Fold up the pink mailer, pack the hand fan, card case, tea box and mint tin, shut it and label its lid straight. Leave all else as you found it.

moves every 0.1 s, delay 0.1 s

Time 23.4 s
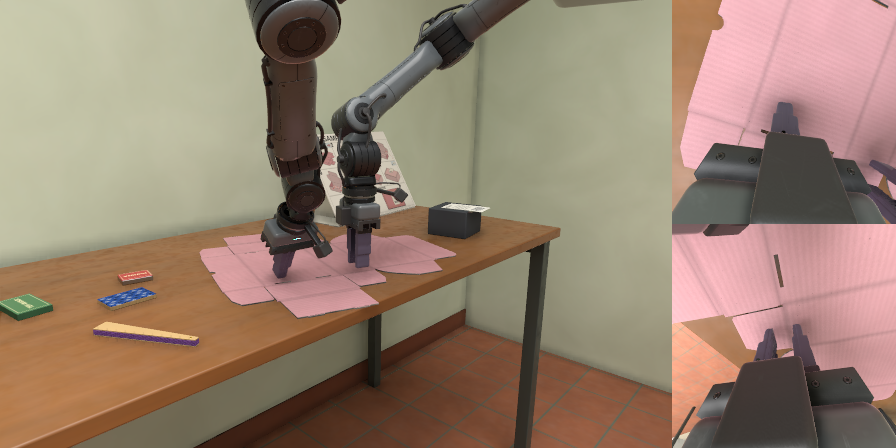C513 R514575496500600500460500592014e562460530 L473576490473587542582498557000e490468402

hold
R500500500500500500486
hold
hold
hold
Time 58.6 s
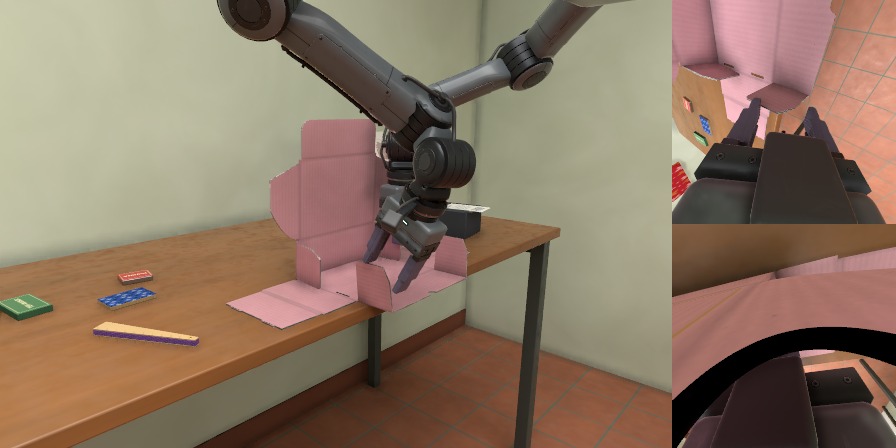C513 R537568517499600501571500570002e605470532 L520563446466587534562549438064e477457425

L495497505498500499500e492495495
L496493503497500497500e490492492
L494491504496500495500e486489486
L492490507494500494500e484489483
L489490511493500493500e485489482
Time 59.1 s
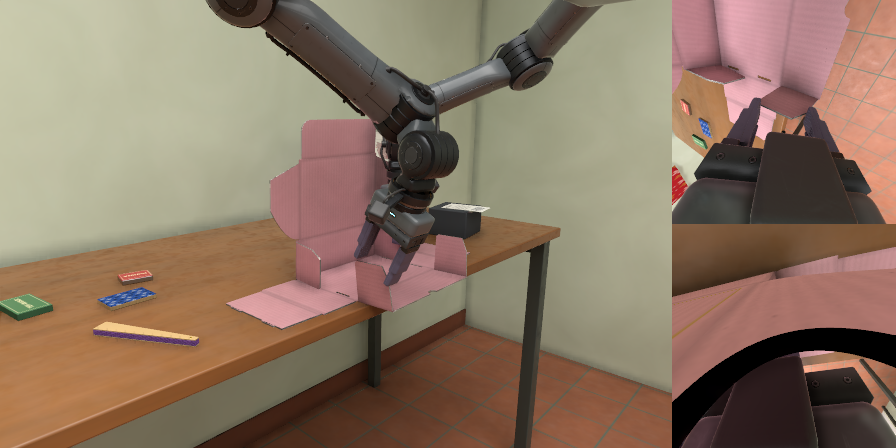C513 R537568517499600501571500570002e605470532 L517560449471591529565542436064e471453419

L486490514492500493500e486490482
L482491517492500493500
L481494519492500492500
L480496521493500492500
L479499521493500493500
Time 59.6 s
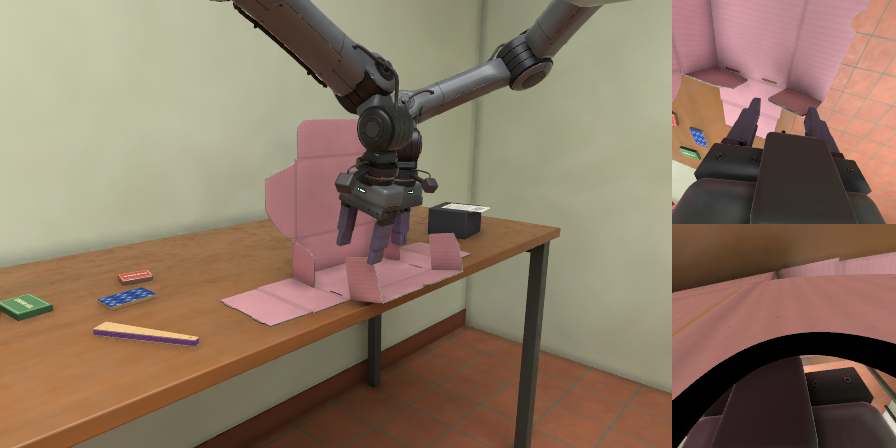C513 R537568517498600501572500569002e604470531 L509555458486598515569521431064e465446414

L478503522493500494500
L479507521494500495500
L481509519496499496500e505499511
L484510516496499496500
L487510513498500497500
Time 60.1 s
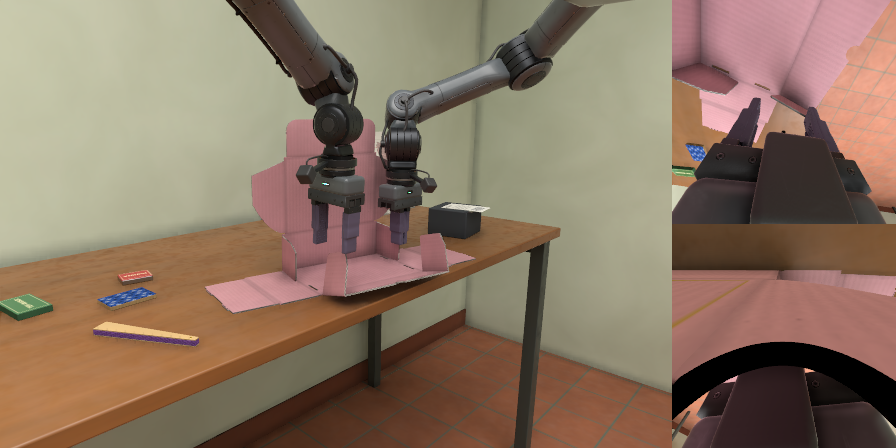C513 R537568517499600501573500568004e604470531 L499557468498600502571503429065e467444418

L491509508499500499486
L495508504
L497507503
L498505501
hold
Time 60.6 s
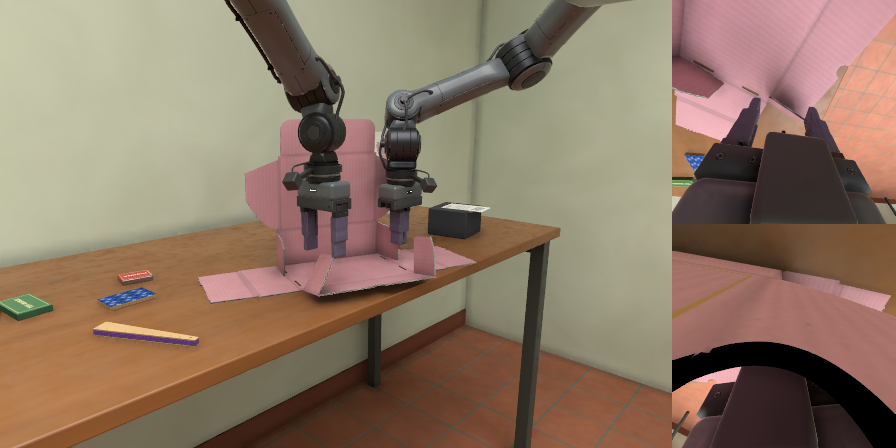C513 R537568518499600501573500568004e604470532 L496560471501600499571499429052e468445420

hold
hold
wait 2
L498494495501500501519
L497487491501501501531
R502506494 L497486491500505500500
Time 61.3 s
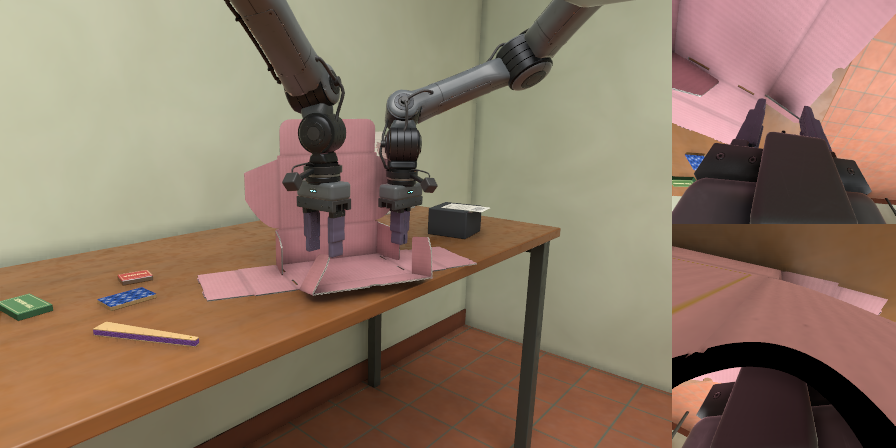C513 R537568518499600501573500569004e605470532 L496558470500600500570500429050e466443418

R502504494 L496488493500510500540
R502503496 L496489493500513500540
L495490494500513500533
L491495493500513500500
L488499493500513500500
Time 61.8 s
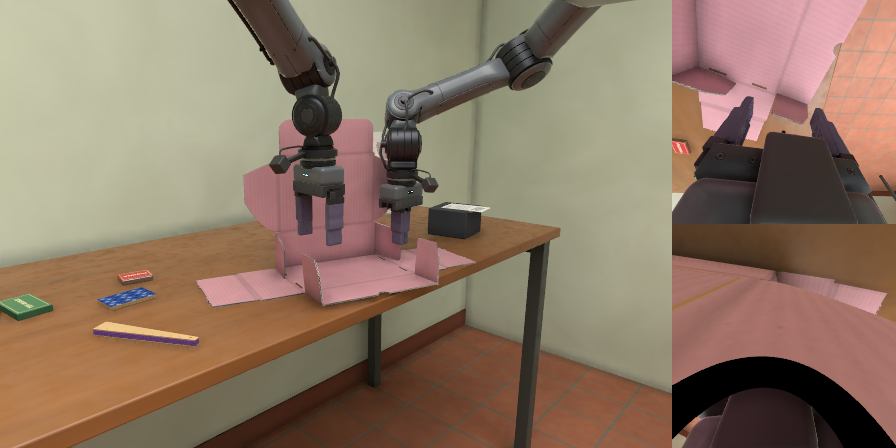C513 R537568517499600501572499570002e604470532 L493552467500600501555500416094e463438415

R501503496 L488500493499513500500e497491498
L488501493499512500500
L492500496500508500500
hold
hold
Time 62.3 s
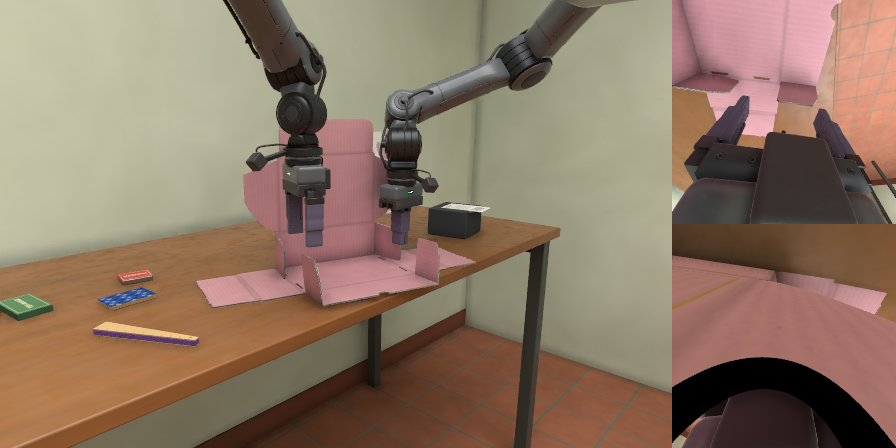C513 R537568517499600501572499570002e604470532 L487552464500600500537500407094e462435413

hold
hold
hold
L500501499
L500501498
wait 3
L508507488500496500500
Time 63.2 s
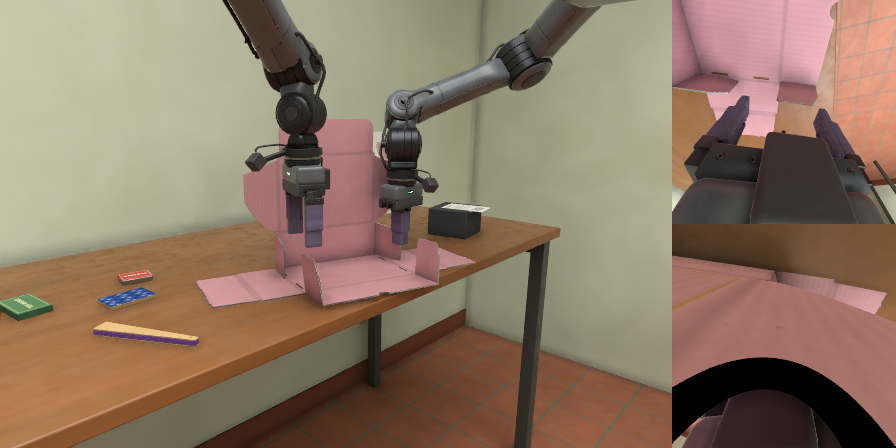C513 R537568517499600501571499570002e604470532 L488552464500600500537500407094e462435413

L514515478500492500500
L510526482500494500500
L503533494
L501537499e510522508
L500535499
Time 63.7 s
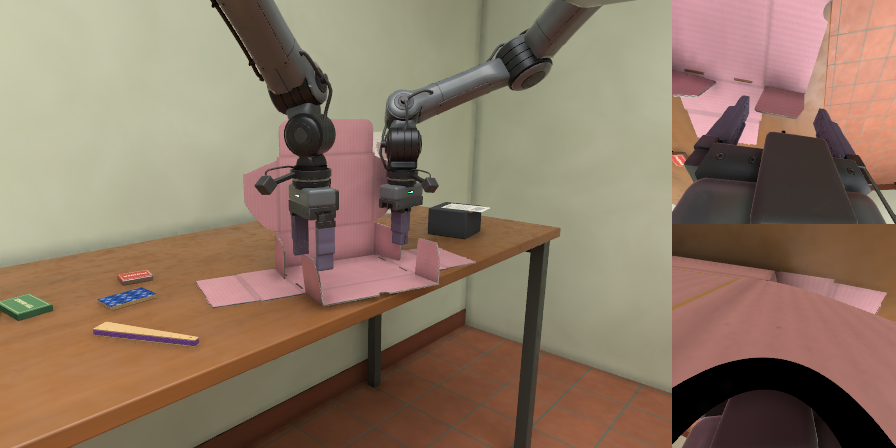C513 R537568517500600501571499570002e604470532 L492564458500600500544500410094e464445412

L502522496
L505508491e501510492
L509502489500497500500e499510487
L515501490500495500500e500509490
L521500490500493500500
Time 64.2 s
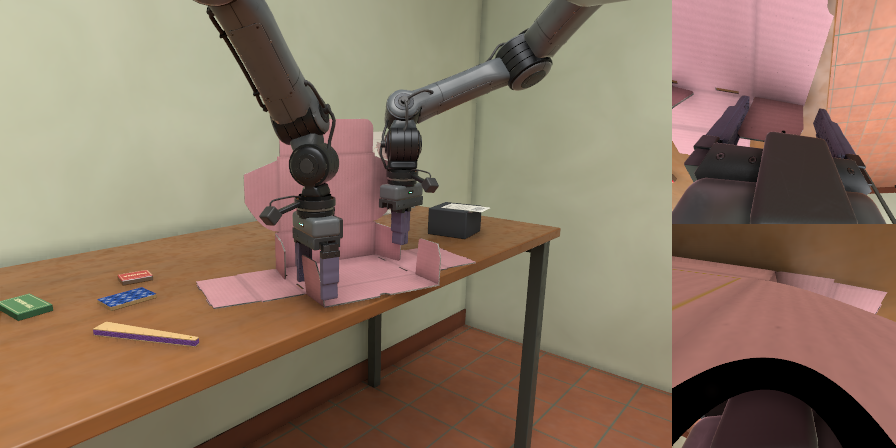C513 R537568517500600501571499570002e604470531 L494573455500600500547500412094e466452409

L524500490500491500500
R502503499 L526501491500490500500
L528501493500490500500
L528500493500491500500
L527500494500491500500
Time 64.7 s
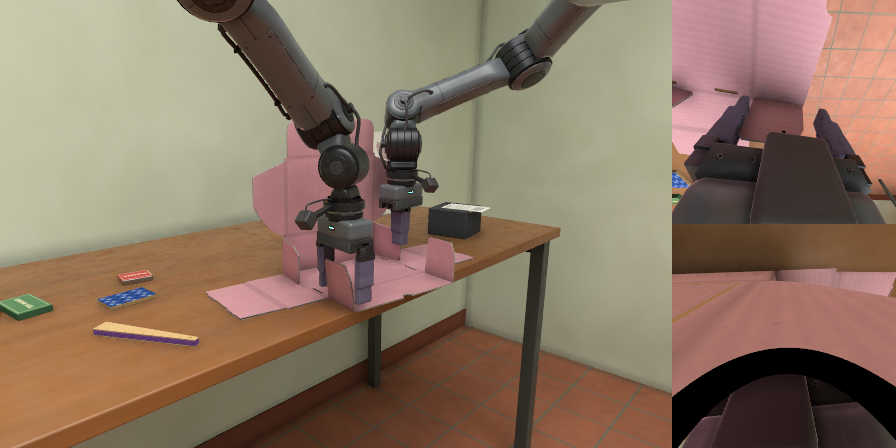C513 R537568517499600501571500571002e604470531 L508573450500600500561500421094e468457408

L522500496500492500500
L517501497500494500500e505505506
L511501499500496500500
L508499500
L503493501
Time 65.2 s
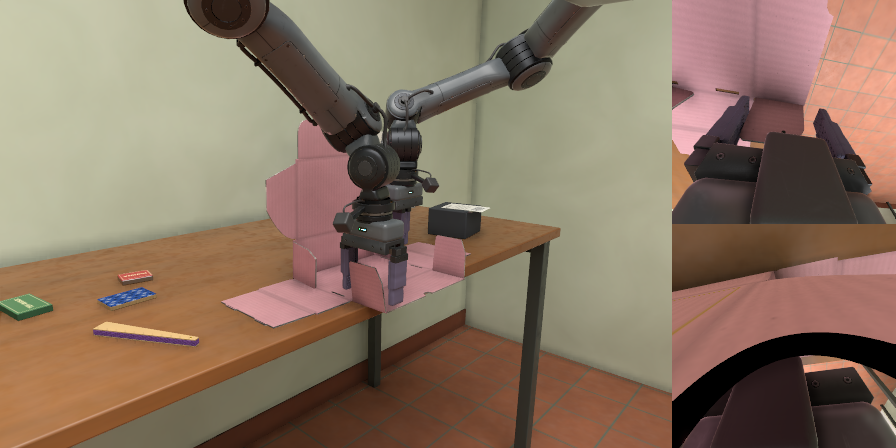C513 R537568516499600501571500571002e604470531 L518573449500600500570500429094e470460410

L498485503501500501500
R502505499 L498472501505499505500
R502507499 L502465497510500510470
R503510499 L504478494514500514500
R503512498 L505496493516500515500e507510502
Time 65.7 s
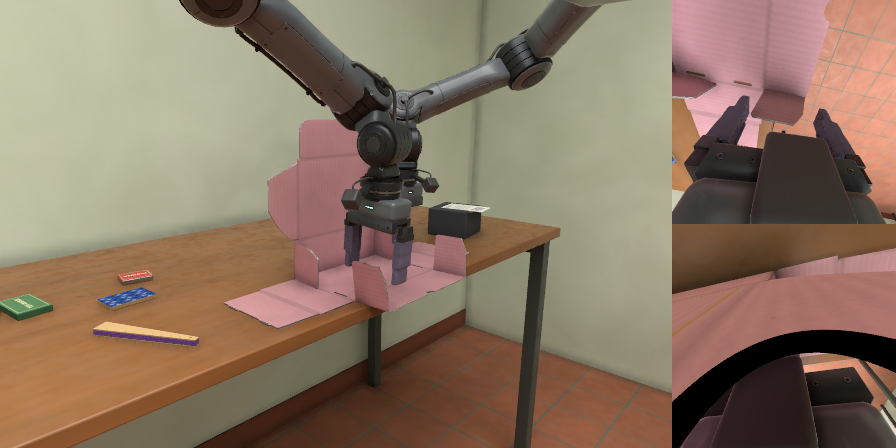C513 R537568516499600501571500571002e604470531 L518560449489599511569516430094e468456408

R504514498 L507504492516500516500e511517506
R504516498 L505504493515500515500
L503502494509500509500
hold
hold
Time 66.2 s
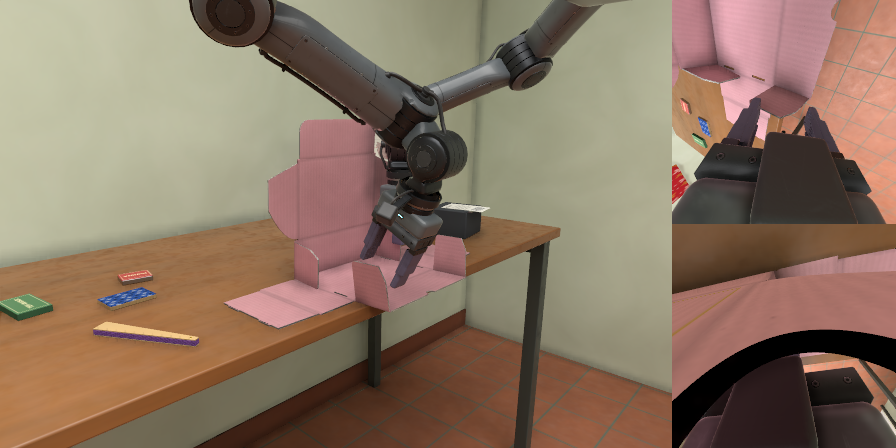C513 R537568516499600501571500571002e604470531 L521561447467588533562547437064e472462411

L500500498500500500500
hold
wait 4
L500499497
hold
L500500498
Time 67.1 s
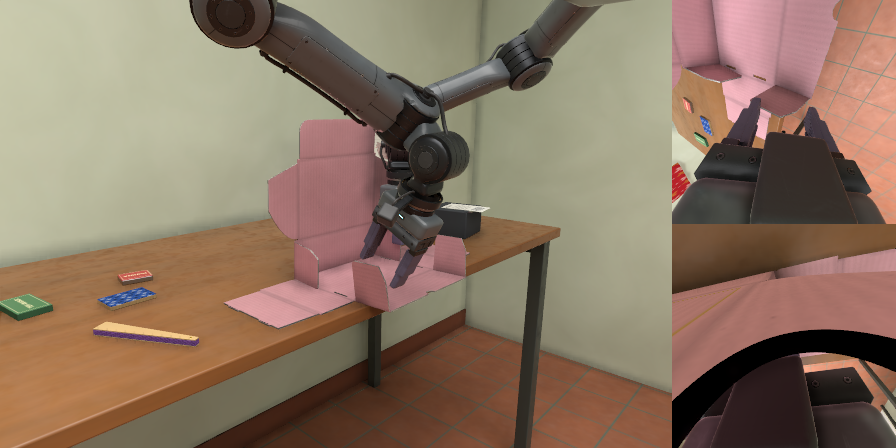C513 R537568516499600501571500571002e604470531 L521561446467588533562547437064e472462410

hold
hold
R505516496 L498503500
R506516495 L495506502500499500500
R507516495 L494505503
L495503503
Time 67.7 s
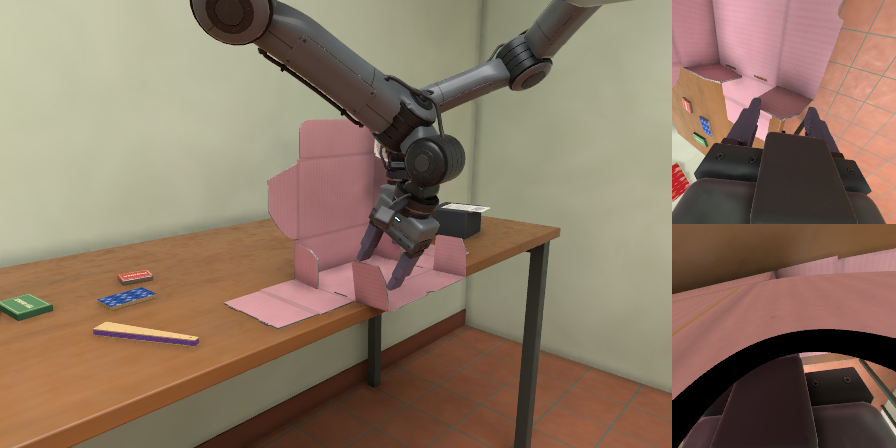C513 R537568516499600501571500571002e605471531 L518563448466588533563547438064e472461413

L496499504499500498500
L496496503497500497500
L494492504496500496500
L492491506495500495500
L489491510494500495500
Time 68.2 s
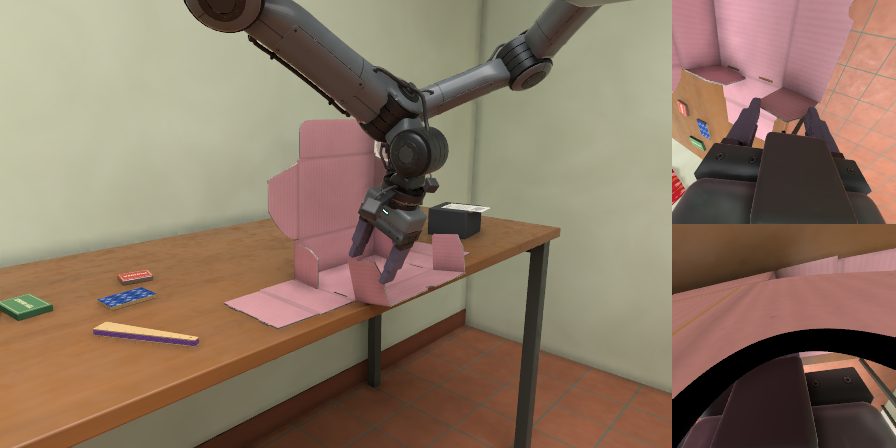C513 R537568516499600501571500571002e605470531 L515560451473592528566539435065e469456411

L487492512493499494500
L484493515492499493500
L483495516493500493500
L488497511496500496500
L495499504
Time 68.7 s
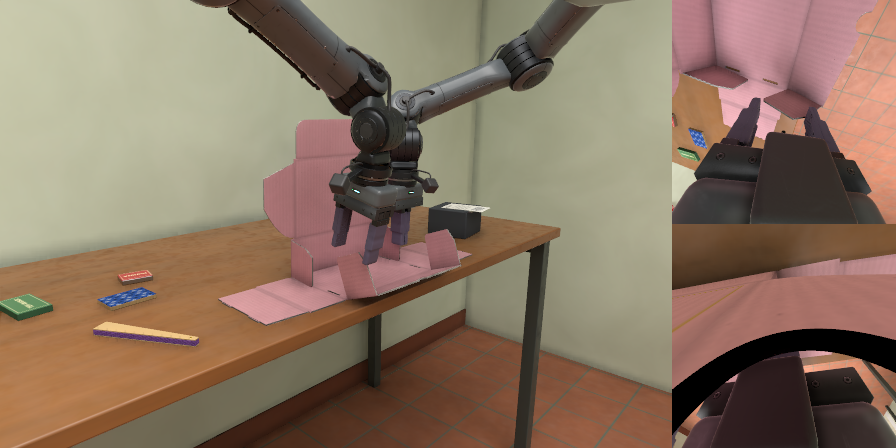C513 R537568516498600501572501569002e605471531 L508556458484598515570522432065e465450410

hold
hold
R508518495499496498500
R508519494499494498500 L498501501
L494499503500503500500
L489498505500506499500
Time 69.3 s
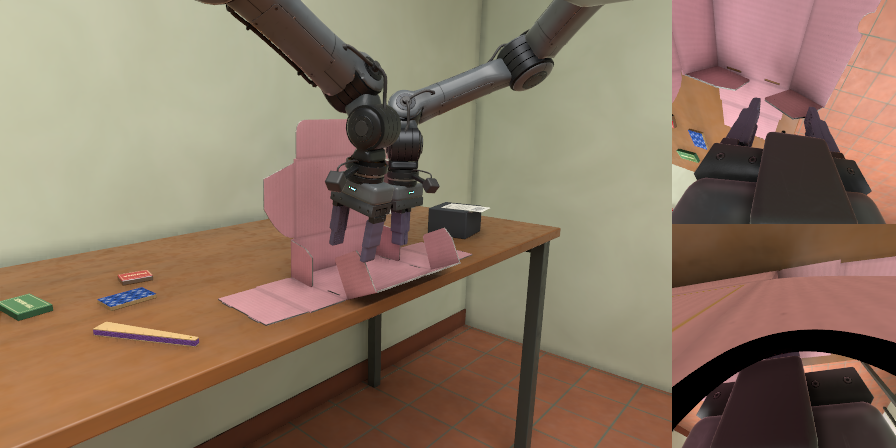C513 R537568516498600501570501571003e605470532 L508556458485598515569521431065e465449410

L486498508499504499500e496490500
L486500510498501498500
L487503513497500497500
L486505513496500497500
L485508515496500497500
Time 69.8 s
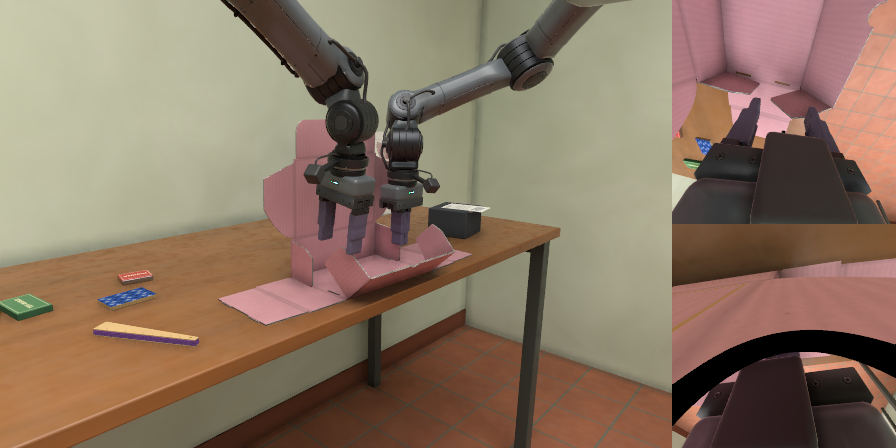C513 R537568516498600501570501571003e605470532 L502554464491599510567513427065e464445412

L486510514496500497500
L492509507
L498507500500500500500
hold
R508519494
